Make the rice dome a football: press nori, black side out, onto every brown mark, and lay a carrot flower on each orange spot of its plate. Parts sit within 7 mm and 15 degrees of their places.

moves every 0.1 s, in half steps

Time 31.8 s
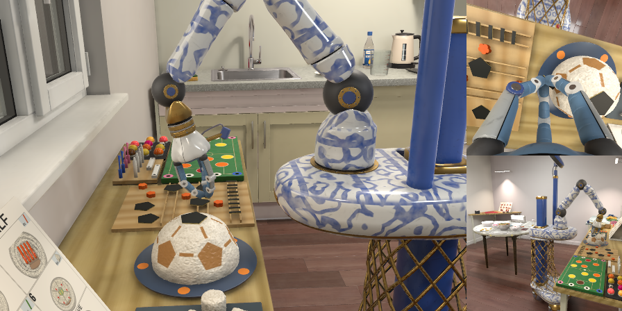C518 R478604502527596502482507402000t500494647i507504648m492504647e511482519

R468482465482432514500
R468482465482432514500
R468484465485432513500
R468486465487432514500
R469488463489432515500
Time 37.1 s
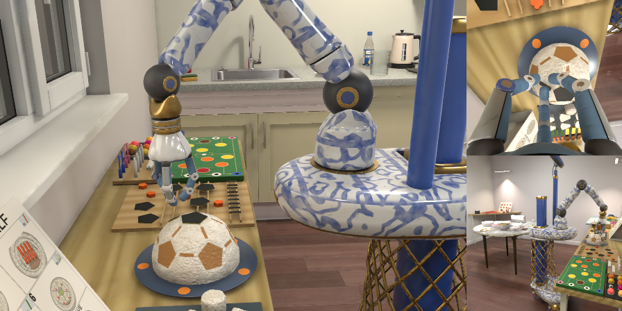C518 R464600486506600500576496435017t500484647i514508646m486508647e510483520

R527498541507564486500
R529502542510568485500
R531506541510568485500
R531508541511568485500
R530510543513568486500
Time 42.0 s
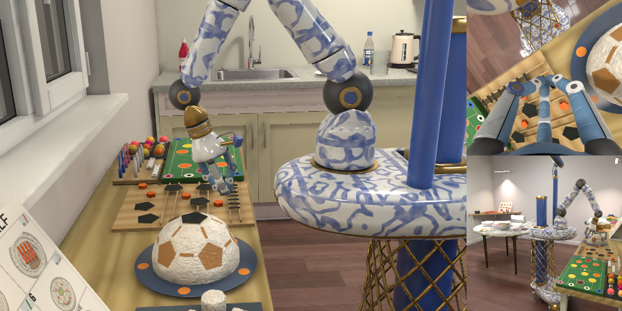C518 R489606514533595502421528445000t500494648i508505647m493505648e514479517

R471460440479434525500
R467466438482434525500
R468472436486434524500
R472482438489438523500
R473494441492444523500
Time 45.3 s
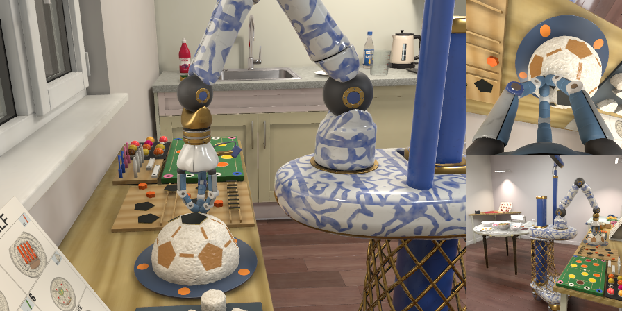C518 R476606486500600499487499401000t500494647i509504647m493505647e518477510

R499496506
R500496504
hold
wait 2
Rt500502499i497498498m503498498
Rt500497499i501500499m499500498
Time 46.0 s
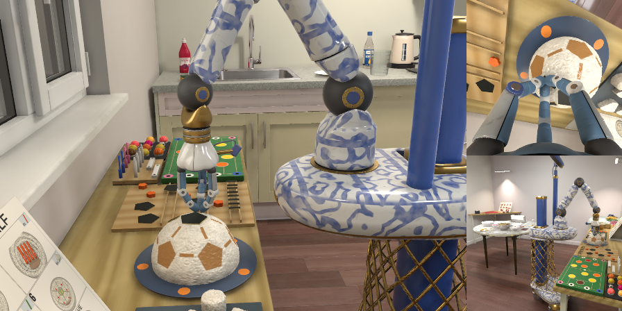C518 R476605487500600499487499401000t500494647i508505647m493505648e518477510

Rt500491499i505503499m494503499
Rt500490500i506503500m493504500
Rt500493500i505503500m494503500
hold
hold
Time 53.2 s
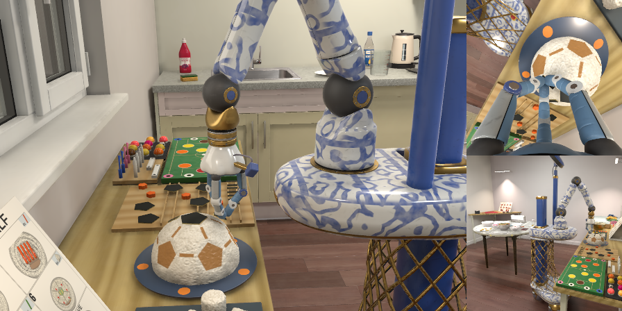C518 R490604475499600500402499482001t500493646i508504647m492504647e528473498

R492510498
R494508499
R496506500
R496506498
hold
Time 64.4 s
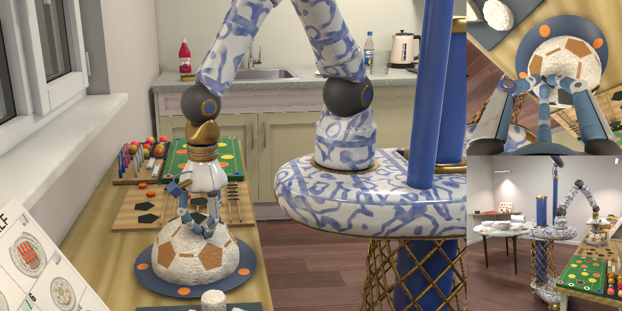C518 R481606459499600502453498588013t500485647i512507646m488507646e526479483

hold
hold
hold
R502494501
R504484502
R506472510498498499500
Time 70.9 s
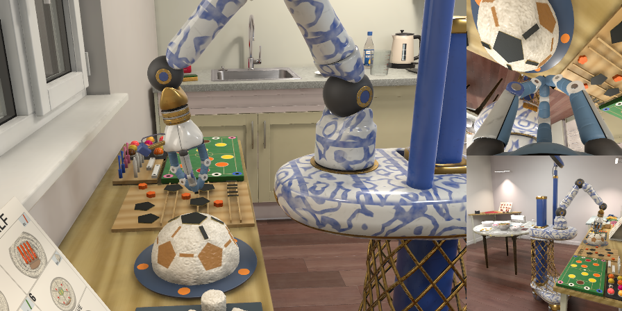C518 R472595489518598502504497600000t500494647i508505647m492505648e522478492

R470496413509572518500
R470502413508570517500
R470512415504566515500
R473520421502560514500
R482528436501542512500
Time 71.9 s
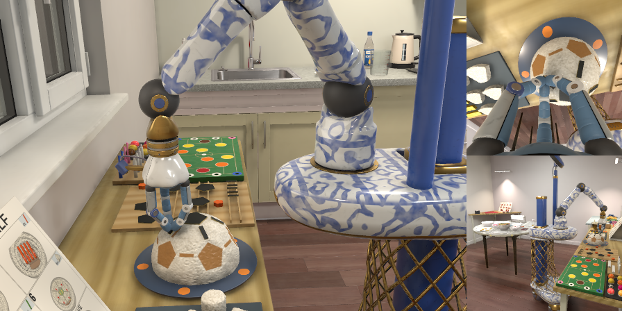C518 R463603460501600501569498573000t500494647i508505647m492505648e522487473

hold
hold
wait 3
R503504504
R504508506
R504508506
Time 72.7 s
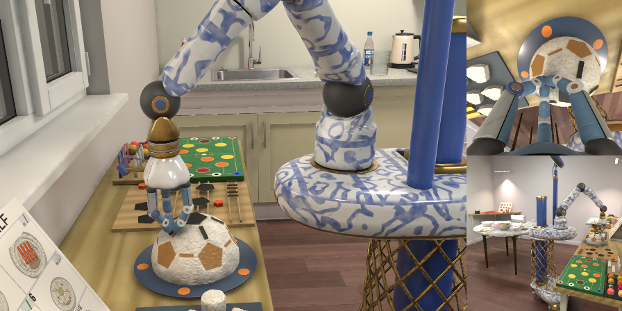C518 R463604461501600501568498573000t500494647i508505647m492505648e522487473

R505508504
R503506504
R503506504
hold
hold
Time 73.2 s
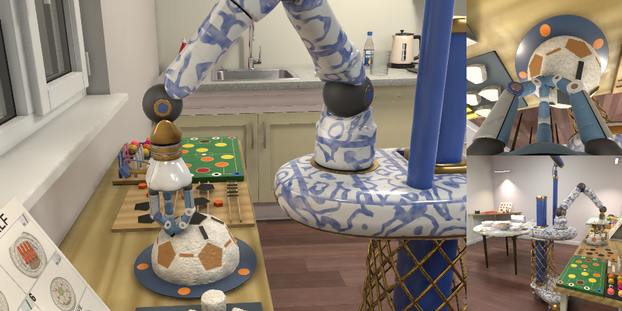C518 R464606462501600501568498573000t500494647i508505647m492504647e521487473

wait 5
R500500500
R498498499
hold
hold
R500498500
hold
hold
hold
Rt500500499i499499499m501499498
Rt500494499i503501499m497501499
Rt500490499i506503499m494503499
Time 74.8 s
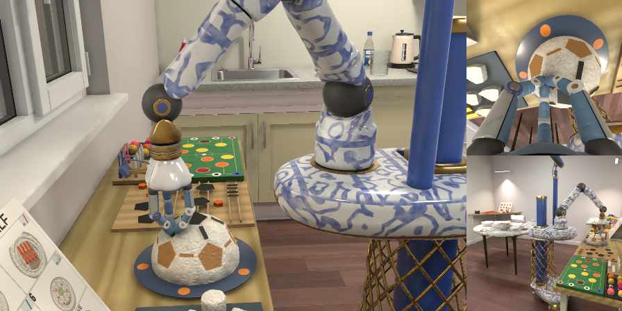C518 R464605462501600501568498573002t500492647i508505646m492505647e521487473

Ri506503500
hold
R500498500
R499488502
R497476505
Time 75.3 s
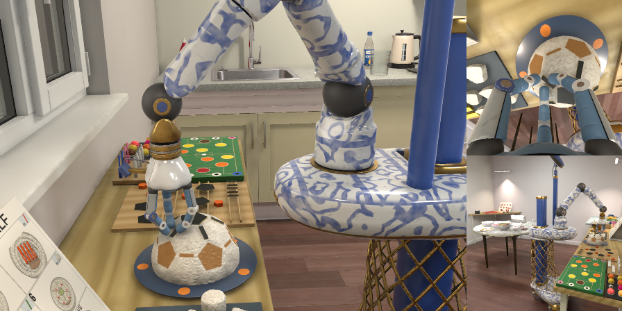C518 R464605462501600501568498573016t500484646i514508646m486508646e522487473

R501466521501494498500
R508464539500484496500
R517466563499466493500
R522472579497448488500
R526482590496436485500
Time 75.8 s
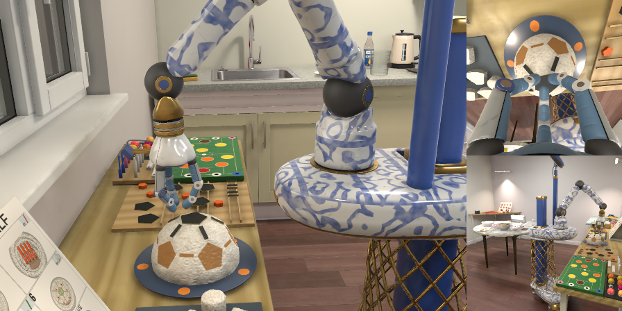C518 R467596474506600501550496586016t500484646i514508646m486508646e524480483

R528490591495430482500
R529496593492428483500
R531502594491428482500
R531508594489430481500
R530510592486430482500
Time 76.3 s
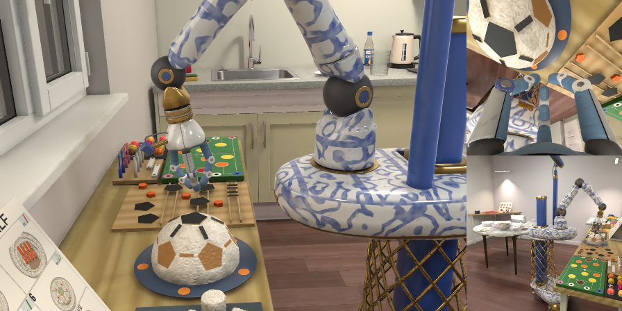C518 R475596498520598501489501599016t500484646i514508646m486508646e521478496

R530514592484430483500
R531518592482430482500
R530522592482430482500
R528526591479430483500
R529530589475432482500
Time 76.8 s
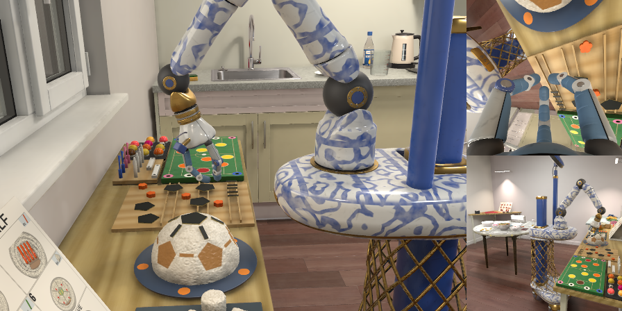C518 R483601521534594502435522573016t500484646i514508646m486508646e514480508

R529534589474432481500
R528538586473434483500
R529542584472436484500
R527548579472440484500
R524552571474446485500
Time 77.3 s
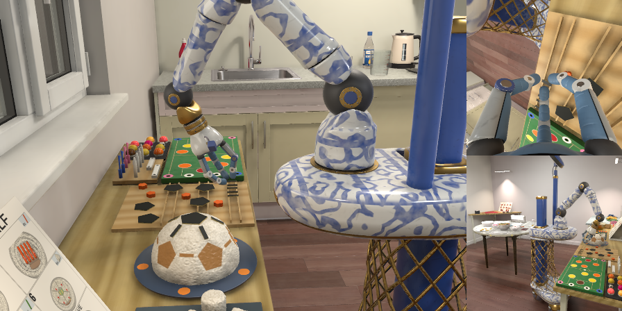C518 R491611543548588502414547518016t500484646i514508646m486508646e503489523

R518552555480462491500
R515548543489478495500
R509538524496490498500
R504528511
R501514503
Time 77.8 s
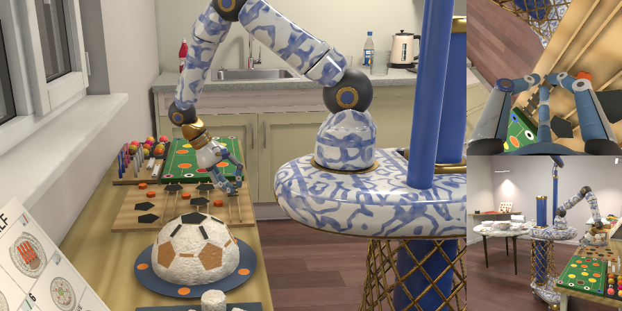C518 R494622553552585503415552496016t500484646i514508646m486508646e497498530

R502504501500500500500
R500500500
hold
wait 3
R500506500t500504500i496498500m504498500
R500512500
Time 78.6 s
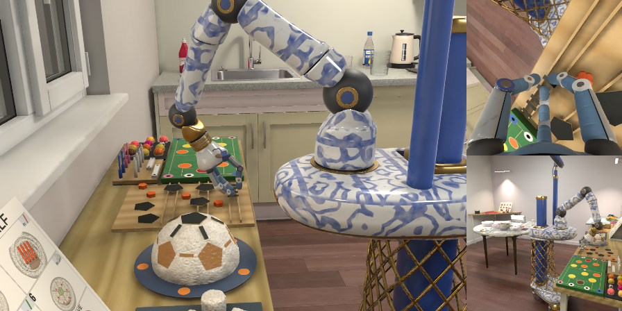C518 R495623553552585503415552496015t500485646i514508646m487508646e496499531

R500510500t500504500i496498500m504498500
Rt500504500i496498500m504498500
Rt500504500i496498500m504498500
R500500500t500504500i496497500m504497500
Rt500504500i496497500m504497500
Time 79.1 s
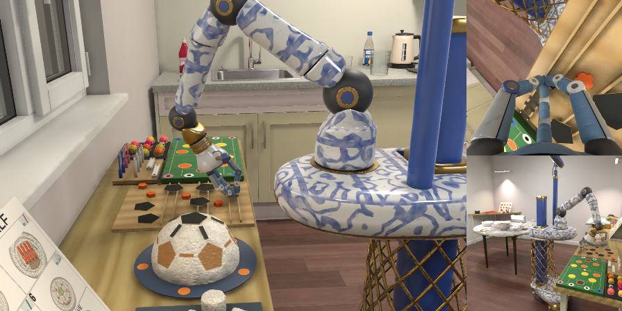C518 R495624553552585503415552496003t500491646i508505647m492505647e496500531

Rt500504501i499500500m500500499
Rt500502499i496498498m504498498
Ri496498497
hold
Rm504498498
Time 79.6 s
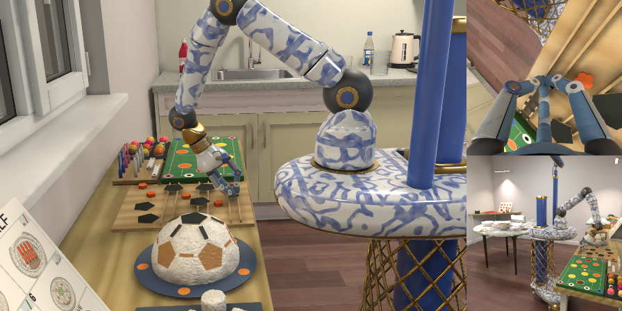C518 R495624553552585503415552496001t500492647i508504647m492504647e496500531

hold
hold
R501488498
R500474496
R496458485498494504500
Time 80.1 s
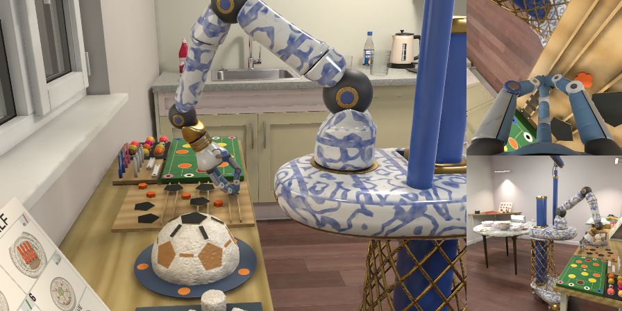C518 R495622553552585503415552496001t500492647i508504647m492504647e497498530

R495446473496484505500
R493440455494466508500
R489440439490450511500
R487446430490438513500
R488454428490432513500
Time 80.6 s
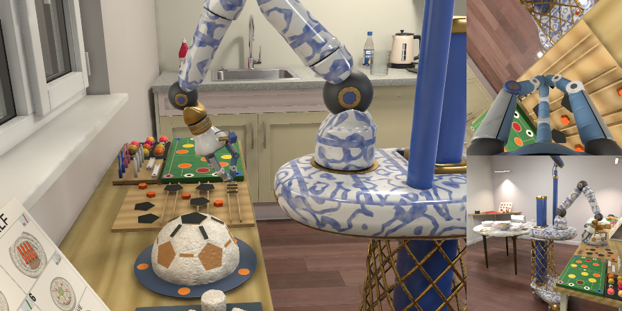C518 R492609542544589511416545470001t500492647i508504647m492504647e509484521

R488462423493430510500
R487466421497430507500
R486470418498430504500
R486474418502430501500
R486478418504430500500
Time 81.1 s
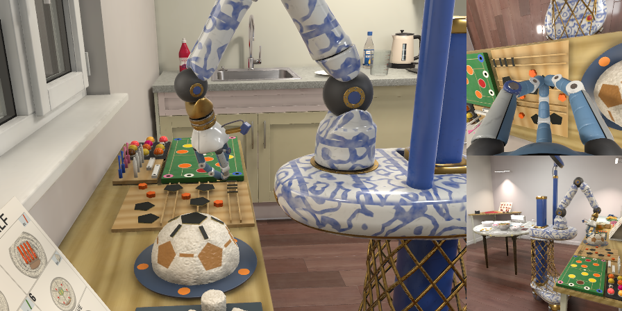C518 R487599521522592531453538420001t500492647i508504647m492504647e521476510

R486480418508428497500
R486484418512430494500
R485488415512432493500
R485490415516432490500
R487492416519432487500
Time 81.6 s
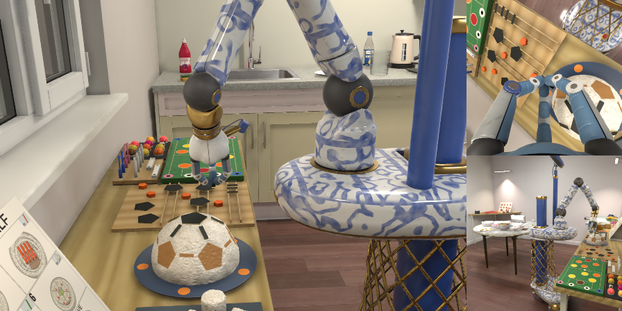C518 R483595499501588548511548413001t500492647i508504647m492504647e522476499

R487496416523434484500
R484498417526436483500
R484502417527438480500
R485504415530440479500
R485508415533442478500
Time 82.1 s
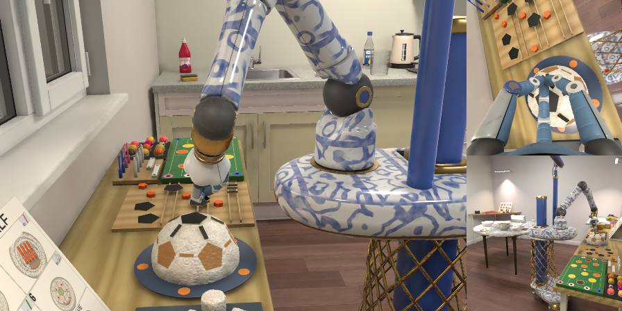C518 R478595478483576563562558447001t500492647i508504647m492504647e516485483

R484510417535442477500
R485514420539446474500
R485518420540448472500
R484524422542452471500
R484530426542456471500
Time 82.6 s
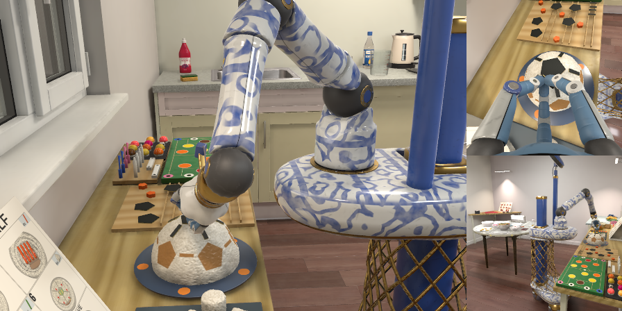C518 R473598457466558575588547503001t500492647i508504647m492504647e511503464

R485540433539464474500
R488548446530472479500
R490552469519482487500
R494550488511488492500
R497540505
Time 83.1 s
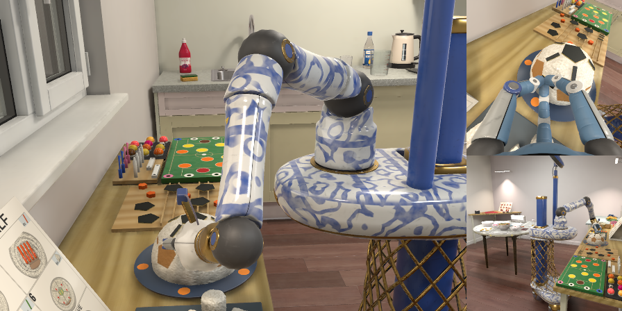C518 R470609445458545579591527532001t500492647i508504647m492504647e510523451

R499526511500498500500
R500512509
hold
R500502500500500500500
R500500500
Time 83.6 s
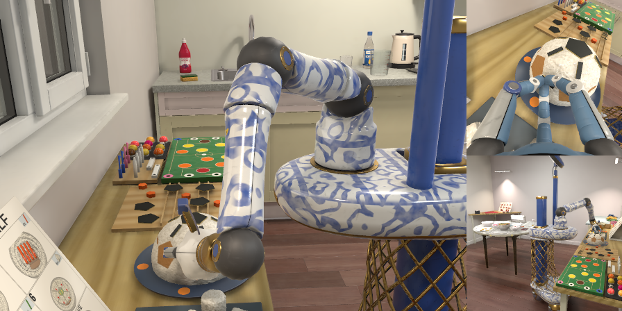C518 R470613447458545579590527533001t500492647i508504647m492504647e510525451

hold
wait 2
R501502503
R502504505
R501506507
R500506509
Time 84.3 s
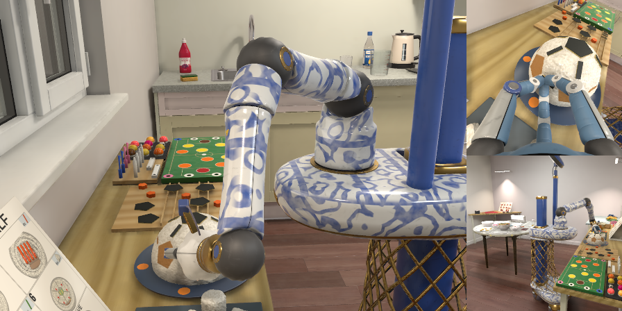C518 R470614447458545579590527533001t500492647i508504647m492504647e510525451

R500504509
R501502507
R500502504
hold
hold
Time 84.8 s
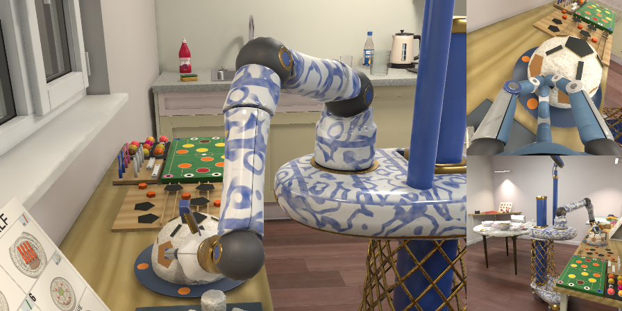C518 R470615449458545579590527533001t500492647i508503647m492503647e509525451

hold
hold
hold
hold
R500500500
R501498498
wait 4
Rt500501499
Rt500499499i499500498m502500498
Rt500495500i503503499m497503499
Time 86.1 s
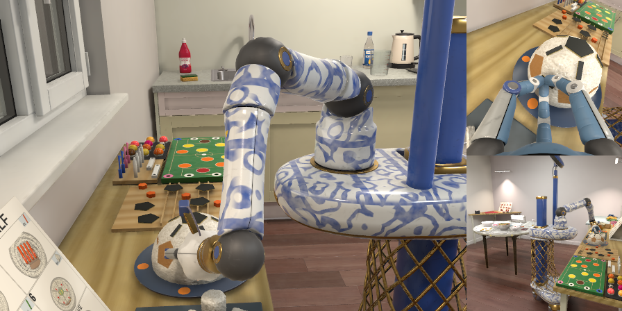C518 R470615448458545579590527533001t500491646i508504647m492504647e509525451

Rt500493500i506504500m494504499
Rt500493501i506504501m494504500
hold
R498498499
R499490493
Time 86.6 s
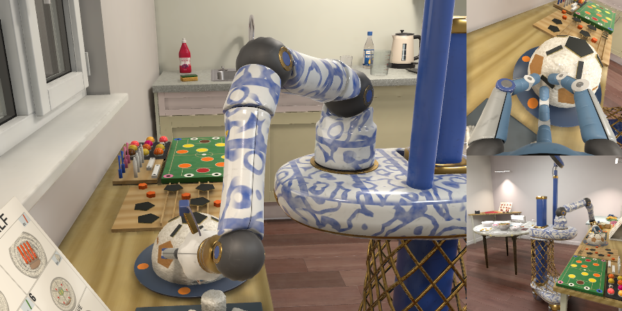C518 R470614448458545579590527533016t500484647i514508647m486508646e509525451

R500476487
R500458482496502503500
R500444487490506506500
R501440503484512510500
R505442522478518514500
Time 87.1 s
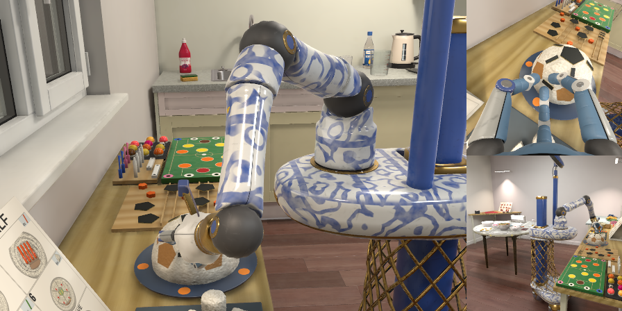C518 R470604446459548578590533527017t500483647i514508647m486508646e511517453

R510448545470528521500
R514452564463536527500
R515460580459544529500
R517468590458550529500
R517476594459556527500
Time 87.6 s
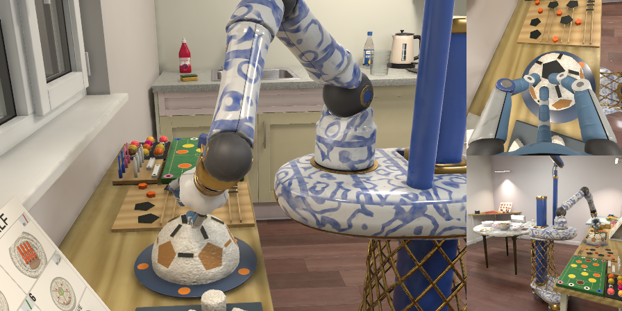C518 R474593462470564571582555484017t500483647i514508647m486508646e514494471

R516482596461558526500
R516488596464562525500
R518490597465562523500
R516494596468564520500
R515496598472566518500
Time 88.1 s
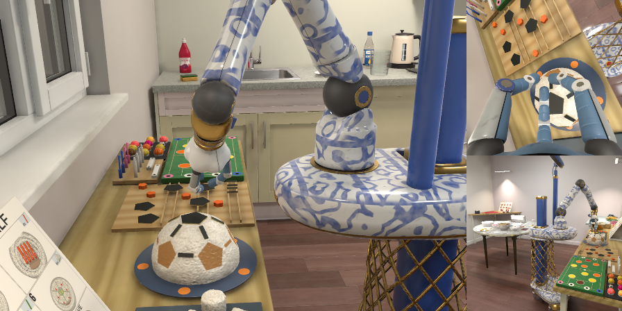C518 R480591487489581557545556430017t500483647i514508647m486508646e522478491

R516500596475568515500
R515502598479570512500
R515504598481570511500
R515506598485572508500
R516510596488572506500
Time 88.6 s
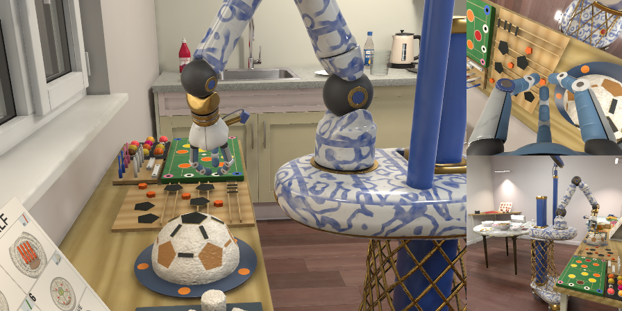C518 R484592512510591541486542410017t500483647i514508647m486508646e527473505

R516514596492572503500
R515520595495572502500
R515522595496572498500
R515528595500574496500
R514534593503572493500
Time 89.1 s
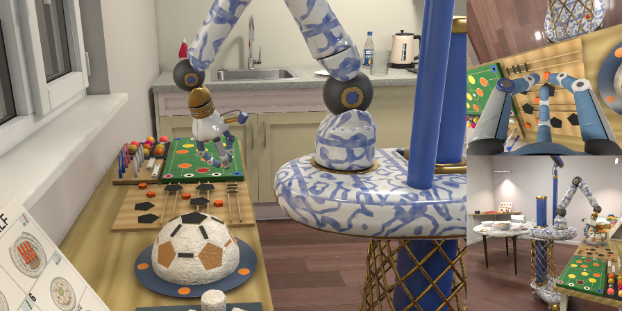C518 R489597536531592522433538436017t500483647i514508647m486508646e520476516

R513542588507572490500
R514548582509570486500
R513560575510564487500
R509570564512554488500
R507570545509536491500
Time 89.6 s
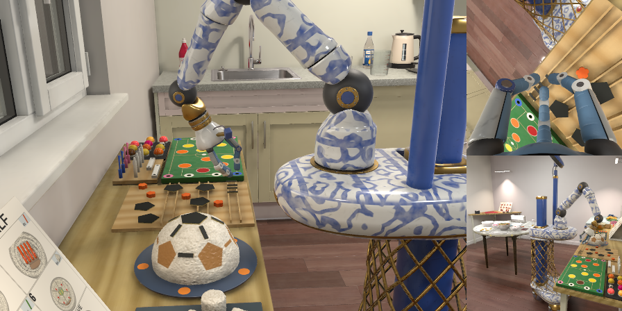C518 R493609554548587506414548483017t500483647i514508647m486508646e503490529

R505564527505520494500
R503548512504508497500
R500534504
R500518500501500503500
hold
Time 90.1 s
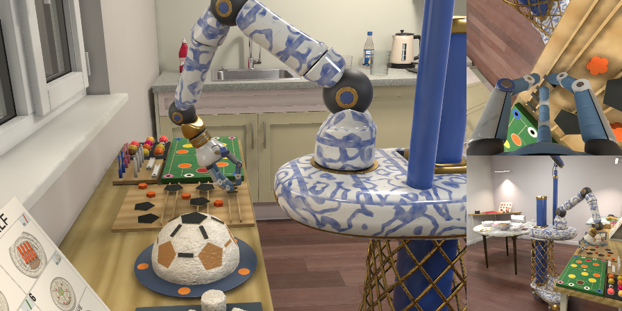C518 R494623560553585502415553497017t500483647i514508647m486508646e496500533

hold
hold
hold
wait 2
R500506500t500506500i495497500m504498500
R500512500500498500500
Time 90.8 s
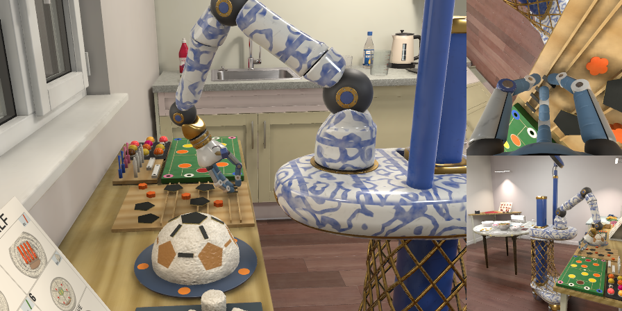C518 R494623560552585503415552496015t500485647i513508647m486508647e496500533

R500510500t500506500i495497500m504498500
Rt500506500i495497500m504497500
Rt500506500i495497500m504498500
Rt500505500i495497500m505497500
Rm505497500
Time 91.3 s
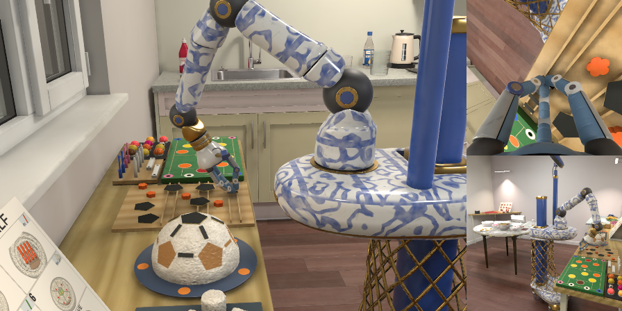C518 R494624560552585503415552496001t500493648i507504648m492505647e495501533

Rt500504498i496497497m503498498
Ri495497496m503498497
hold
Rt500504498i495497497
hold
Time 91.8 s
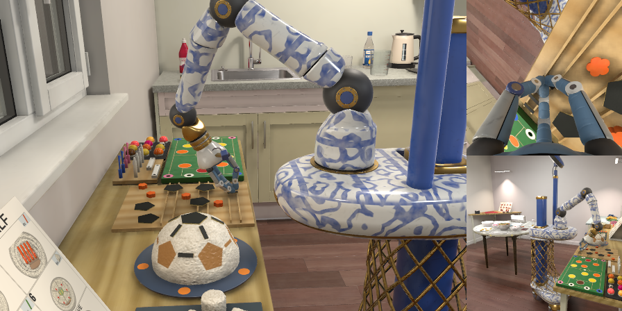C518 R494624560552585503415552496000t500494647i507504648m491504647e495501533

hold
R501490498
R502478492
R504466478501498503500
R505460462504494506500
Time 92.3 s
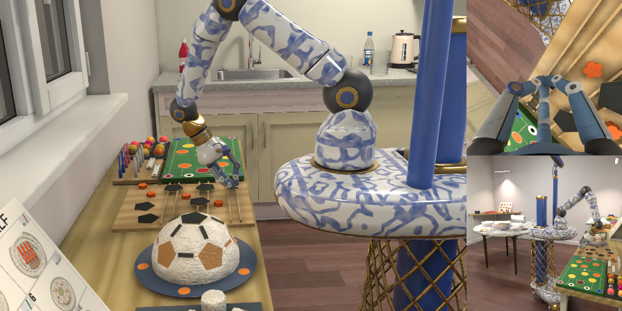C518 R495619557551586504414551495000t500494647i507504648m491504647e497497531

R508458442507488512500
R510460427511482519500
R511464417513476524500
R510468414515474525500
R511472412517474524500
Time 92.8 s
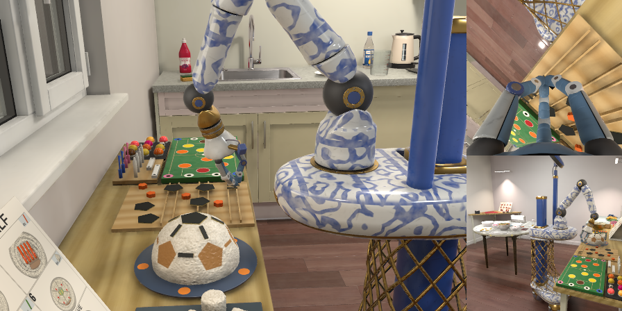C518 R496610537531592522408535483000t500494647i507504648m491504647e511481514

R511476412518474522500
R512480410520472523500
R512484410521472521500
R512488408524474520500
R511490408524474520500
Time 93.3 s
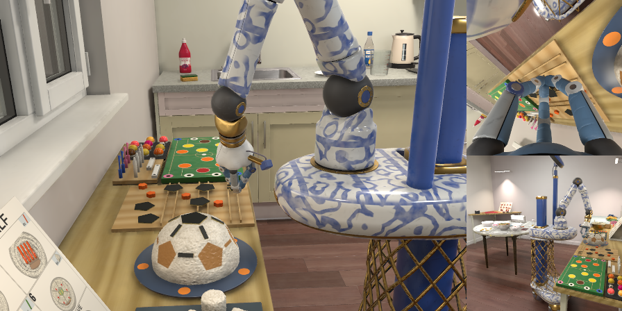C518 R498606515504589545409522466000t500494647i507504648m491504647e527475493

R511492408525474518500
R512494410525476516500
R510498409528476516500
R508500409528476516500t500503498
R508502409531476515500
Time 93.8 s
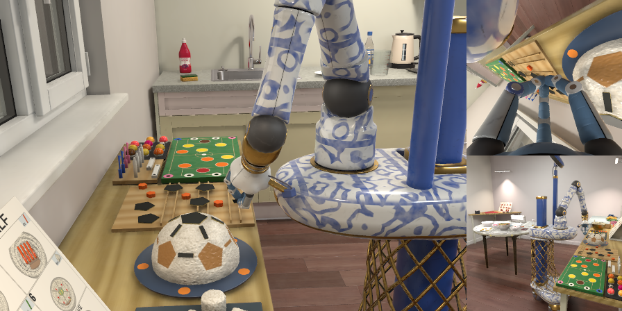C518 R499604492479575563415519450000t500494647i507504648m491504647e536480472

R507504410531478515500
R505508410532480513500
R504512411532480513500
R503518415531482510500
R499522422527484508500
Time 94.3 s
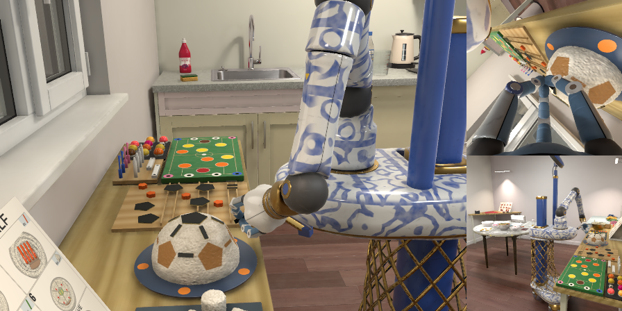C518 R500606469460551576422525442000t500493647i507504648m491504647e542497450

R492528437519490507500
R487530454511494505500
R485528475
R486520491
R491512500
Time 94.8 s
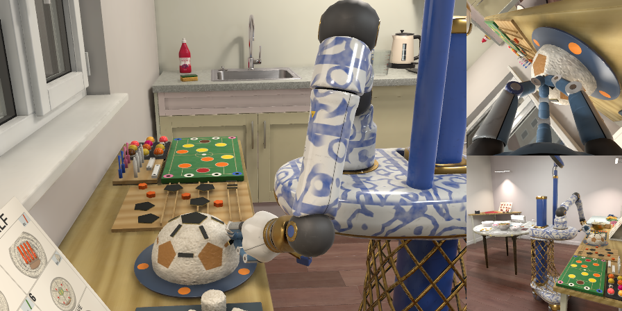C518 R497613460456544578424527441000t500493647i507504648m491504647e543511440

hold
hold
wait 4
R496502503
R493504506
R493506506
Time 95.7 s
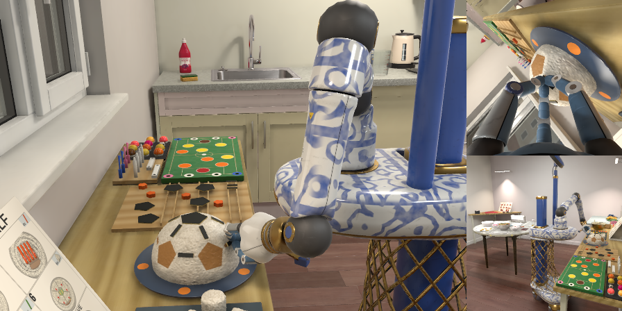C518 R496613461456545578424527441000t500493647i507504648m491504647e542511440

R493506506
R494504504
R495504502
hold
R497502501
